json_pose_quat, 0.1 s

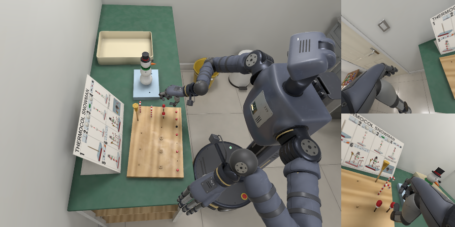R 493 -211 130, 31 0 -95, 85 -45 28, 17, tips 17 25 106, 17 69 107, 7 44 74, -10 40 66, -22 39 60. L 462 316 349, 0 0 -100, -92 -38 0, 96, tips 15 12 123, 21 -106 124, 4 -106 125, -13 -107 122, -28 -104 102. Base. Camera 619 469 1090, -12 -53 -84, -99 11 7
{"right": {"position": [0.493, -0.211, 0.130], "rotation": [0.082, 0.839, 0.520, 0.136], "gripper": 0.017, "thumb": [0.017, 0.025, 0.106], "index": [0.017, 0.069, 0.107], "middle": [0.007, 0.044, 0.074], "ring": [-0.010, 0.040, 0.066], "little": [-0.022, 0.039, 0.060]}, "left": {"position": [0.462, 0.316, 0.349], "rotation": [0.002, 0.831, -0.556, 0.000], "gripper": 0.096, "thumb": [0.015, 0.012, 0.123], "index": [0.021, -0.106, 0.124], "middle": [0.004, -0.106, 0.125], "ring": [-0.013, -0.107, 0.122], "little": [-0.028, -0.104, 0.102]}, "base": [0.000, 0.000, 0.000]}

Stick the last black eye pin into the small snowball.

{"right": {"position": [0.487, -0.190, 0.118], "rotation": [0.100, 0.810, 0.573, 0.080], "thumb": [0.017, 0.024, 0.107], "little": [-0.021, 0.039, 0.059]}}
